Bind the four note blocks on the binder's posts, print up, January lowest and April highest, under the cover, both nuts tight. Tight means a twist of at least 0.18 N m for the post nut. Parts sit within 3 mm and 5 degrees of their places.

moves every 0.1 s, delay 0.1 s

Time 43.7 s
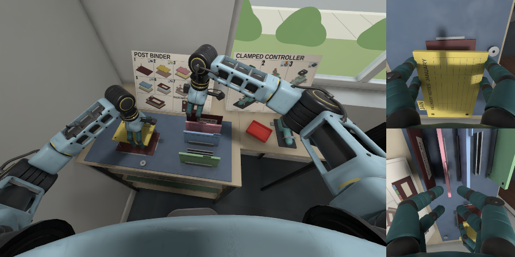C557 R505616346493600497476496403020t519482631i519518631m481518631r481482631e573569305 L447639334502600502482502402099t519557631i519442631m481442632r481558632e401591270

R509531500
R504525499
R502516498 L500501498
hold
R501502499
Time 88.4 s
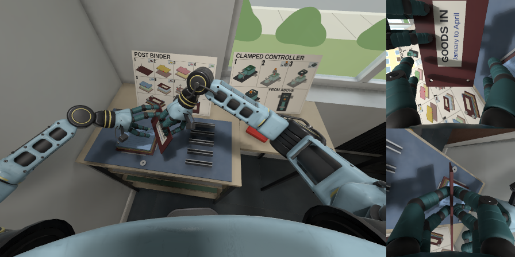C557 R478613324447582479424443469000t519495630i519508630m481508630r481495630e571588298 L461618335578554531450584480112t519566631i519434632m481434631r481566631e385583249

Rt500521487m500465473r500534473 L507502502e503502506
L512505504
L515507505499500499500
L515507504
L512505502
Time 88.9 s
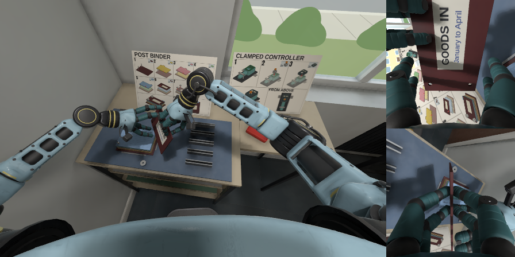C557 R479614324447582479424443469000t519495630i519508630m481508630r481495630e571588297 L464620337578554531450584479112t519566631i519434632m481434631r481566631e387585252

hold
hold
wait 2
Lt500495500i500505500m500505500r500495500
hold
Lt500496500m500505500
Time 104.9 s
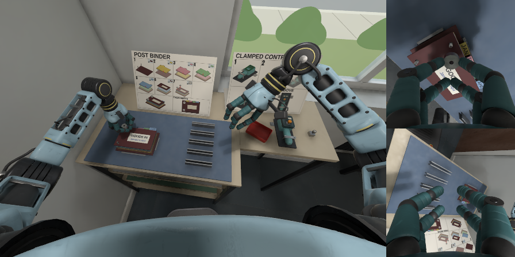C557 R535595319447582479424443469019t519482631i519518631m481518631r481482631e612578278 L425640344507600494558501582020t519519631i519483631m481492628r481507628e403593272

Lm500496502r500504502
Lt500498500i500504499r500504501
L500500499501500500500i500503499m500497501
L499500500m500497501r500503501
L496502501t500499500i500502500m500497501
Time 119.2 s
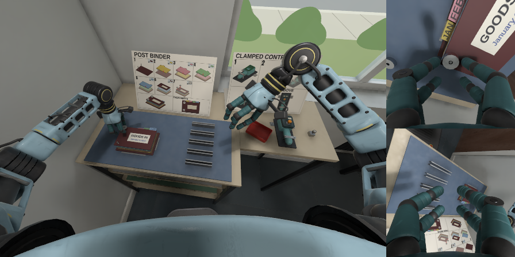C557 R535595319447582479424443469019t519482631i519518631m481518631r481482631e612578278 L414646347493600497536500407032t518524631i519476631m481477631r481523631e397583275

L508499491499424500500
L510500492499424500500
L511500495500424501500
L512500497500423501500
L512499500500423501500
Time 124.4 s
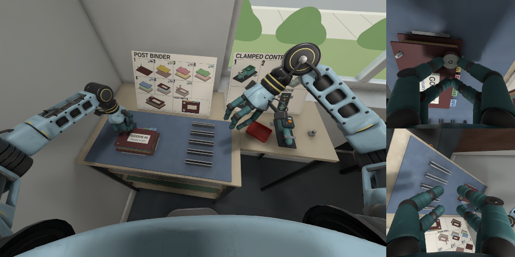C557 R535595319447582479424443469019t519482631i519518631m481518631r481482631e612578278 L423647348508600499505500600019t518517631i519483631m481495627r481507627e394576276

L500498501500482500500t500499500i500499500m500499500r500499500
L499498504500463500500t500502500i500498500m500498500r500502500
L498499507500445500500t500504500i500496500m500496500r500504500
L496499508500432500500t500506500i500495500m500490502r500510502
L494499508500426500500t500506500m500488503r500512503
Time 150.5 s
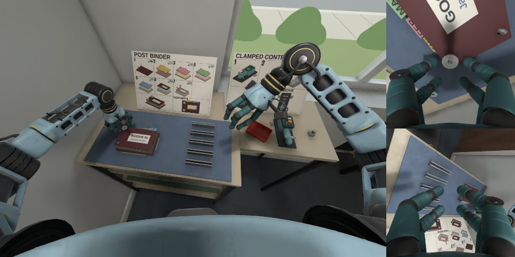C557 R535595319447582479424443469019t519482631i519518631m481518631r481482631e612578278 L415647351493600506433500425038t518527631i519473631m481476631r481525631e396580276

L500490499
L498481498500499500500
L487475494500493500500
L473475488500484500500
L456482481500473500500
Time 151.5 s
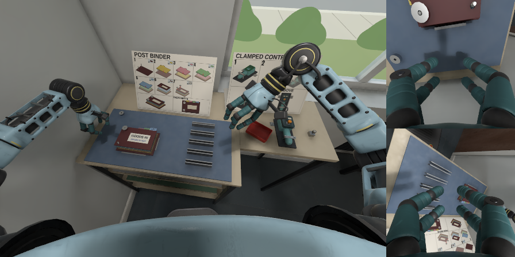C557 R535595319447582479424443469019t519482631i519518631m481518631r481482631e612578278 L390638341492600502483500401038t518527631i519473631m481473631r481527631e385574263

L435499469500453500500e487487481
L436499469499453500500e490488484
L437499469499453500500e492489488
L430500467499451502500
L500501500501500497500 B500500500
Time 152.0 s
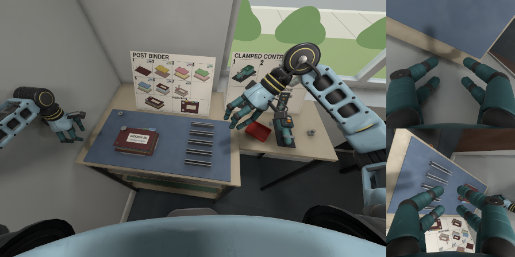C557 R534595319447582479424443469019t519482631i519518631m481518631r481482631e609578278 L372638332491600497529500404038t518527631i519473631m481474631r481527631e379571258

hold
L500502500501499497500
Lm500498500
hold
L500501500
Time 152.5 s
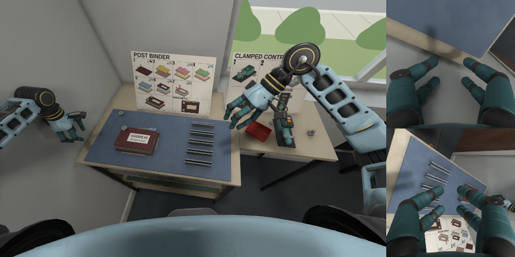C557 R535595320447582479424443469019t519482631i519518631m481518631r481482631e611578279 L374638333492600498528501404038t518527631i519473631m481474631r481527631e381571258

L500500499m500498501
L501500499
L505500496
L513500492
L521500488
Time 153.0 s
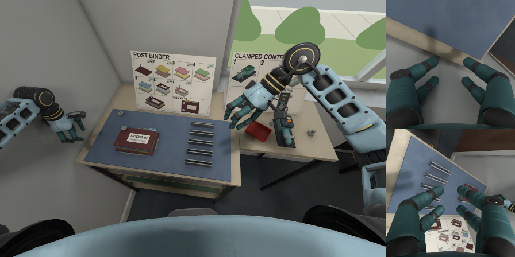C557 R535595320447582479424443469019t519482631i519518631m481518631r481482631e611578278 L375638332493600498529500404038t518527631i519473631m481472632r481527631e381570257

L525499485m500501499
L522499486
L515499491
hold
hold
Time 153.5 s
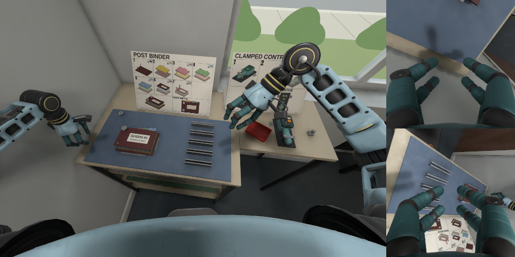C557 R535595320447582479424443469019t519482631i519518631m481518631r481482631e611578278 L382638328493600498529500404038t518527631i519473631m481473631r481527631e379569254

hold
hold
hold
B500502492
B499504478
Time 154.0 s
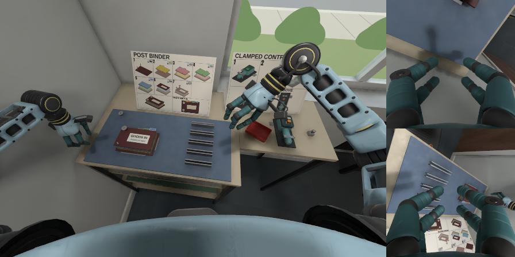C557 R535595320447582479424443469019t519482631i519518631m481518631r481482631e612578278 L383638328494600498529500404038t518527631i519473631m481473631r481527631e379569254

B499506461
B499507447
B499509437
B498511431
B498511429
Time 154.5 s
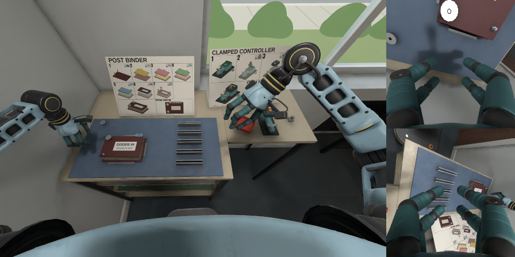C557 R535595320447582479424443469019t519482631i519518631m481518631r481482631e611578281 L383638328494600498529500404038t518527631i519473631m481473631r481527631e379569251

L500499498 B498510431
B499509437
B499508447
B499506460
B499503476
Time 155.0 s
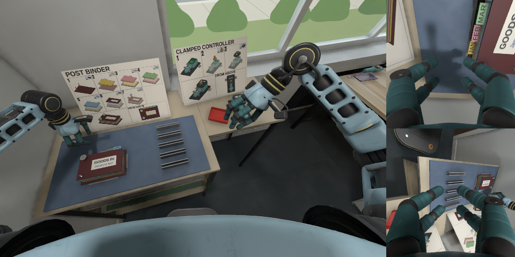C557 R535595320447582479424443469019t519482631i519518631m481518631r481482631e611578280 L383638328494600498529500404038t518527631i519473631m481473631r481527631e379569252

hold
hold
hold
hold
L491497498500500501500
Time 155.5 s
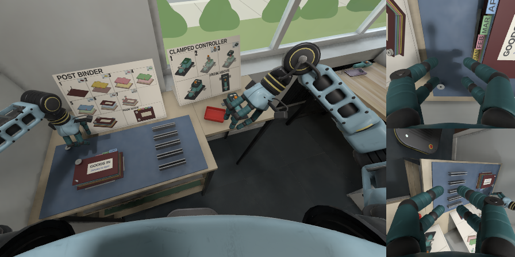C557 R535595320447582479424443469019t519482631i519518631m481518631r481482631e612578278 L383638328494600498529500404038t518527631i519473631m481473631r481527631e380569254

L480495497499499502500
L462496495499493502500
L447498493500485501500
L437501490500473501500
L435505488500464500500
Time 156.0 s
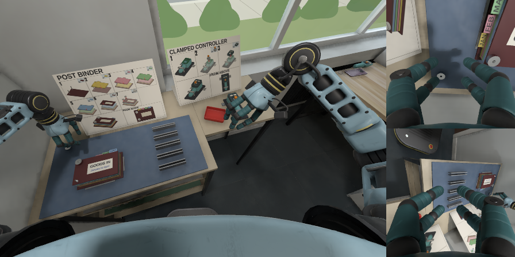C557 R535595320447582479424443469019t519482631i519518631m481518631r481482631e612578278 L371637327493600497538500407038t518527631i519473631m481473631r481527631e379568253

L443517488500457501500
L456529489500455501500
L474535492500460501500
L488533494500468501500
L497523496500480501500
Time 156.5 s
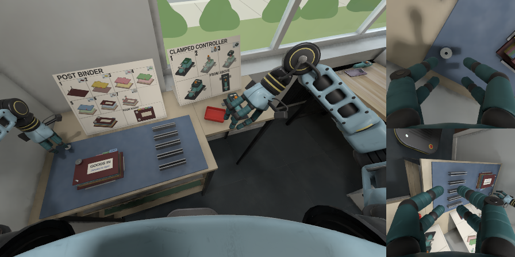C557 R535595320447582479424443469019t519482631i519518631m481518631r481482631e612578278 L352646323496600493581499441038t518527631i519473631m481473631r481527631e382572257

hold
hold
hold
hold
hold
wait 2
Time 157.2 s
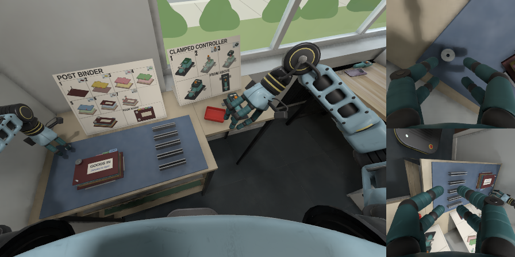C557 R535595320447582479424443469019t519482631i519518631m481518631r481482631e612578278 L351651323497600492588499452038t518527631i519473631m481473631r481527631e384575259

L502499500
hold
hold
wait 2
L499504499500499501500
L498509499500498501500
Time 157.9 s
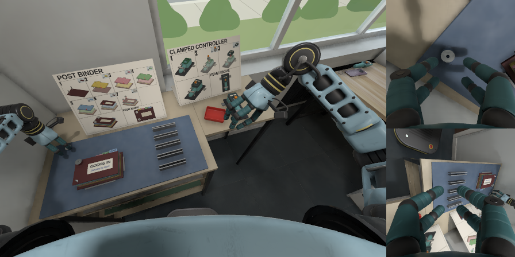C557 R535595320447582479424443469019t519482631i519518631m481518631r481482631e612578278 L351651323496600492588499452038t518527631i519473631m481473631r481527631e384575260

L497513499500497500500
L498513498
L500512499
L500510499
L501507499501500501500
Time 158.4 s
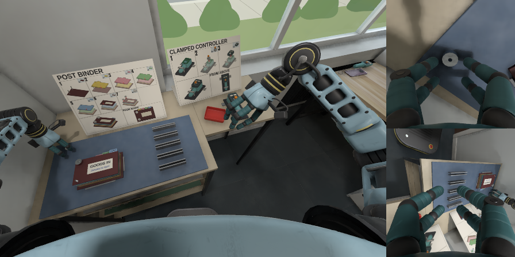C557 R535595319447582479424443469019t519482631i519518631m481518631r481482631e612578278 L350656323497600492589499454038t518527631i519473631m481473631r481527631e386577262

hold
hold
hold
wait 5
L500500498t500495500i500505500m500510500r500496500
hold
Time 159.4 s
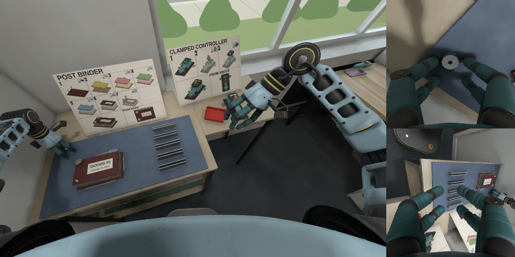C557 R535595320447582479424443469019t519482631i519518631m481518631r481482631e612578278 L350657323496600493589500454037t518527631i519474631m481474631r481526631e386578262

Lt500495500i500505500m500505500r500496500
Lt500494500i500505500m500504500r500496500
Lt500494500i500505500m500502500r500496500
Lr500496500
Lt500496499i500504499m500503499
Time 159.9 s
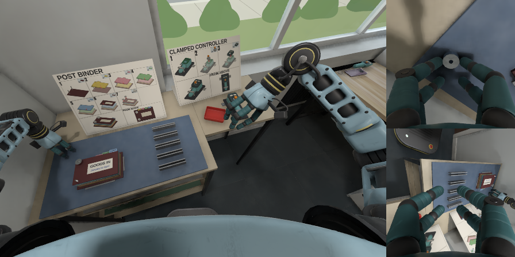C557 R535595320447582479424443469019t519482631i519518631m481518631r481482631e611578278 L350657323496600493589500454024t518521632i519481631m481482631r481520631e386578262

Lt500490496i500513495m500513495r500488496
Lt500485494i500521491m500520491r500481492
hold
L501494499t500490497i500516494m500507498r500493498
L501484499t500492498i500513496m500501501r500499501
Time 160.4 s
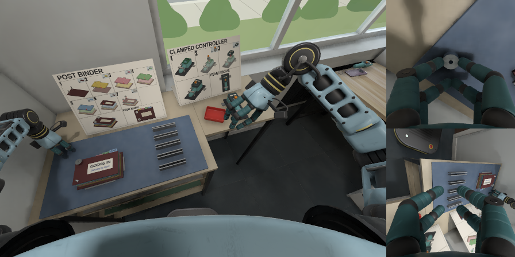C557 R535595320447582479424443469019t519482631i519518631m481518631r481482631e612578278 L350657323496600493589500454019t518518630i519483630m481496626r481508626e386578262

L502471498500496500500t500493498i500511496m500499501r500501501
L503458498500490500500t500493498i500510497m500498501r500502500
L509453491500481500500t500495499i500509498m500497502r500503501
L519454481500471500500i500508498m500497502r500503501e480471469
L531463468500464499500t500496499i500507498m500497501r500503501
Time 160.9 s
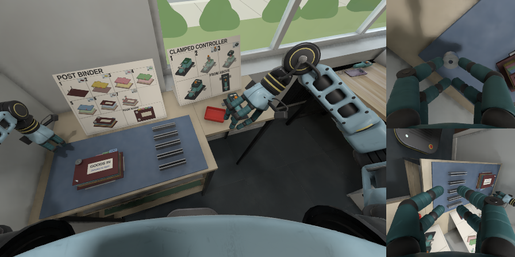C557 R535595319447582479424443469019t519482631i519518631m481518631r481482631e612578278 L352643321497600493595501470021t518519631i519482631m481492628r481511628e380571255

L543477456500460499500m500497501r500503501
L551489448499458499500t500497499i500505498m500496501r500504501
L556496445499457498500
L557498444499457498500
L557499444499457497500t500495498i500508497m500502499r500498499
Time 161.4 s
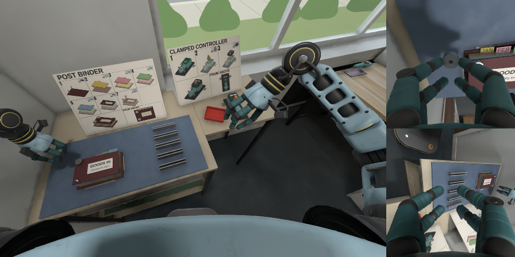C557 R535595320447582479424443469019t519482631i519518631m481518631r481482631e612578279 L368637305499600493598502519021t518519631i519482631m481488629r481515629e375555240

L556500445499457497500t500493498i500511496m500505498r500495498
L554501447499456497500t500492498i500513496m500507498r500493498
L547504454500460498500i500514495m500506497r500493498
L537508466500466498500r500496499
L524509478500476498500t500493498i500510497m500499500r500501500
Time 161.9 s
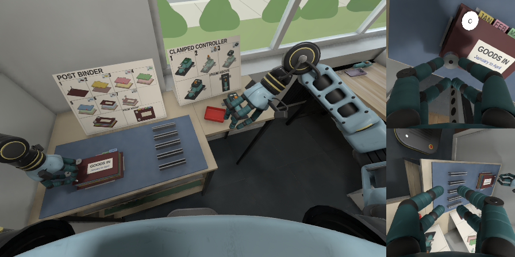C557 R535595320447582479424443469019t519482631i519518631m481518631r481482631e611578279 L389638286505600495572500569020t518519631i519483630m481494627r481509627e376534231

L513507488t500495499i500508498m500496502r500504502
L505503495499494499500t500496499i500506498m500495502r500506502
L502501498t500497499i500505499m500495502
Lt500498500i500504499m500495502r500505502
hold
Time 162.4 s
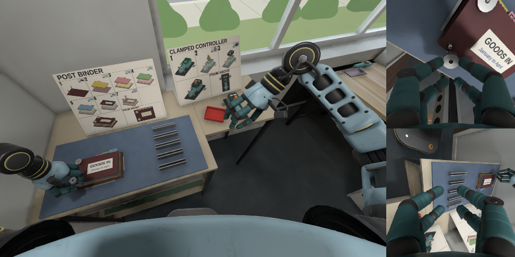C557 R535595320447582479424443469019t519482631i519518631m481518631r481482631e612578279 L393640282507600495560500580022t518519631i519482631m481489629r481514630e377532231

L500500499t500496499i500506498m500499500r500501500
L495503502
L491507505t500497499i500504499m500499500r500501500
L491510505t500498499
L494511503t500497499i500505498m500499500
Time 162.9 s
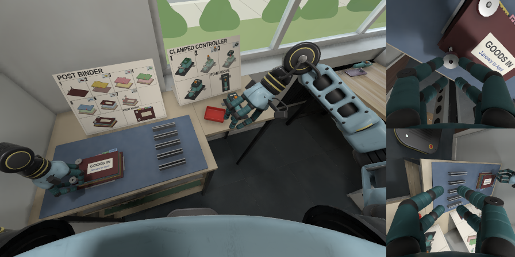C557 R535595320447582479424443469019t519482631i519518631m481518631r481482631e612578279 L391642283507600494560500580022t518519631i519482631m481487630r481516630e376534231

L498511501i500506498m500501500r500499500
L500510499t500495499i500509497m500504499r500496499
L500507499t500494498i500510497m500505498r500495498
hold
L501501499i500508497m500501499r500499499
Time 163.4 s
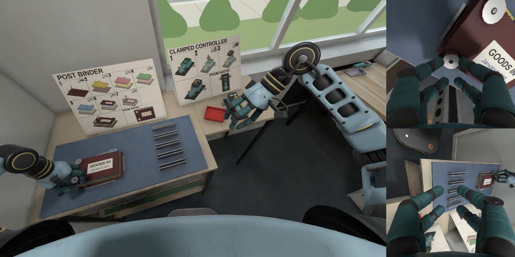C557 R535595320447582479424443469019t519482631i519518631m481518631r481482631e612578279 L390645283507600495560500580021t518519631i519483631m481490629r481513629e376537232

Lt500496499i500507498m500499501
Lm500498501r500502501
Lm500499501r500501501
L499500497501513500500t500492498i500512496m500504499r500496499
L497500495501536500500t500488496i500519492m500511495r500489495
L494499494500558500500t500487495i500520491m500512494r500488494
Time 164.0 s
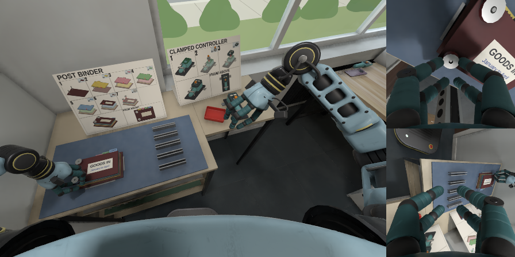C557 R535595320447582479424443469019t519482631i519518631m481518631r481482631e612578279 L390646283506600494569500572020t518518631i519483631m481494628r481509628e376537232

L491499494500571501500t500486495i500521491m500510495r500490496
L490499496500576500500r500492497
L489499498500578500500
L489499501500579500500
L490499503500579500500
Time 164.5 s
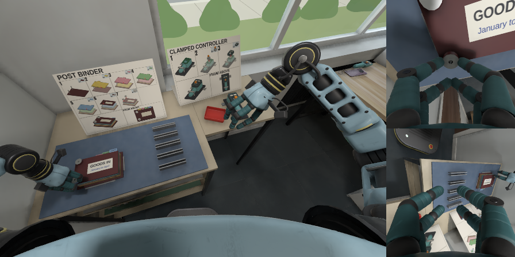C557 R535595320447582479424443469019t519482631i519518631m481518631r481482631e612578279 L386646282499600492598500479019t518518631i519483631m481495627r481507627e376537233

L491499506500579500500
L493499508500579500500
L495499509500580500500
L498499510500580500500
L500499511500580500500
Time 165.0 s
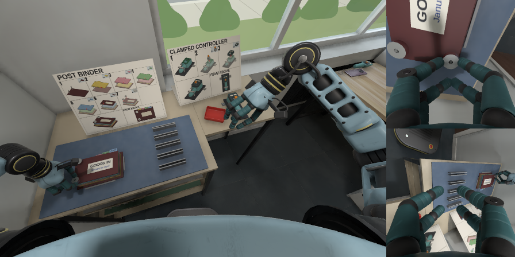C557 R535595320447582479424443469019t519482631i519518631m481518631r481482631e612578279 L382646285492600497526500404019t518518631i519483631m481495627r481507627e376536234

L503499511500579500500
L506499510501579500500
L508499509501579500500
L510499507501579500500
L512499505500579500500
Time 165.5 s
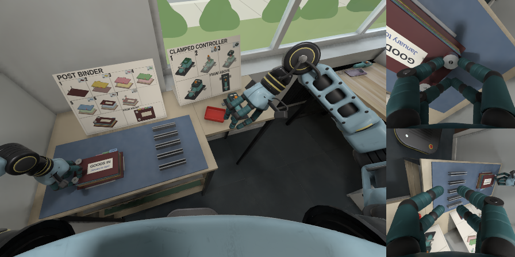C557 R535595320447582479424443469019t519482631i519518631m481518631r481482631e612578279 L383646289494600505434500425019t518518631i519483631m481495627r481507627e376536234

L513499503500579500500
L513499500500579500500
L513499498500579500500
L513499495500579500500
L512499493500579500500
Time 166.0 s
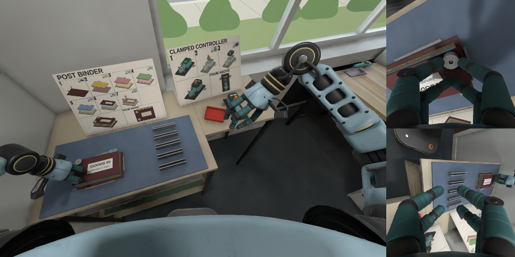C557 R535595320447582479424443469019t519482631i519518631m481518631r481482631e612578278 L388646290503600508406500533019t518518631i519483631m481495627r481507627e376535235

L510499491500579500500
L508499489500580500500
L506499488500580500500
L503499489500567500500
L502499492500543500500
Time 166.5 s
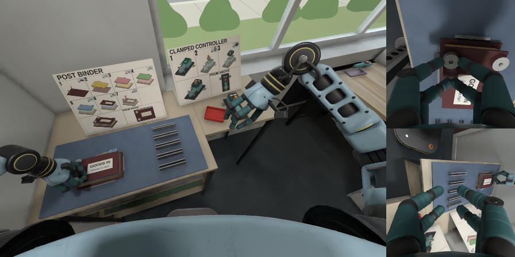C557 R535595320447582479424443469019t519482631i519518631m481518631r481482631e612578278 L391646287508600501484500599019t518518631i519483631m481495627r481507627e376535235

hold
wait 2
L500499499
hold
hold
L501499500500492500500t500490497i499516494m500506498r500494498
